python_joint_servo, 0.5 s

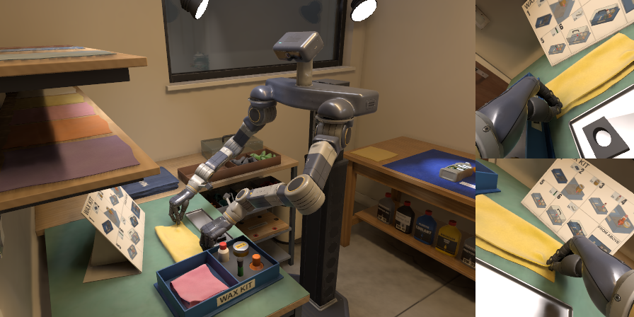R joints 77 43 -107 95 12 -36 47, 525 -216 826, 24 13 -96, 97 1 24, 0, tips 15 44 125, 24 49 125, 5 49 125, -10 43 56, -22 41 51. L joints 24 67 -121 92 4 -61 108, 512 27 826, 23 -10 -97, -97 6 -24, 0, tips 15 -41 125, 22 -48 125, 7 -47 126, -10 -43 56, -22 -42 51. Torso joints 616. Base. Camera 955 988 1576, -49 -80 -35, -85 53 -3
right.servo_j([1.336, 0.754, -1.871, 1.665, 0.209, -0.637, 0.823])
right.gripper.move(0.000)
right.move_thumb(0.015, 0.044, 0.125)
right.move_index(0.024, 0.049, 0.125)
right.move_middle(0.005, 0.049, 0.125)
right.move_ring(-0.010, 0.043, 0.056)
right.move_little(-0.022, 0.041, 0.051)
left.servo_j([0.422, 1.163, -2.106, 1.606, 0.063, -1.057, 1.890])
left.gripper.move(0.000)
left.move_thumb(0.015, -0.041, 0.125)
left.move_index(0.022, -0.048, 0.125)
left.move_middle(0.007, -0.047, 0.126)
left.move_ring(-0.010, -0.043, 0.056)
left.move_little(-0.022, -0.042, 0.051)
torso.move(0.616)
base.move(0.000, 0.000, 0.000)

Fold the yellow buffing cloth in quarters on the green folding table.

right.servo_j([1.336, 0.761, -1.866, 1.677, 0.217, -0.647, 0.822])
right.gripper.move(0.027)
right.move_thumb(0.015, 0.025, 0.124)
right.move_index(0.023, 0.069, 0.125)
right.move_middle(0.006, 0.068, 0.126)
right.move_ring(-0.010, 0.040, 0.066)
right.move_little(-0.021, 0.039, 0.058)
left.servo_j([0.424, 1.171, -2.100, 1.617, 0.073, -1.063, 1.882])
left.gripper.move(0.027)
left.move_thumb(0.015, -0.024, 0.124)
left.move_index(0.024, -0.071, 0.126)
left.move_middle(0.006, -0.069, 0.125)
left.move_ring(-0.010, -0.040, 0.065)
left.move_little(-0.021, -0.040, 0.056)
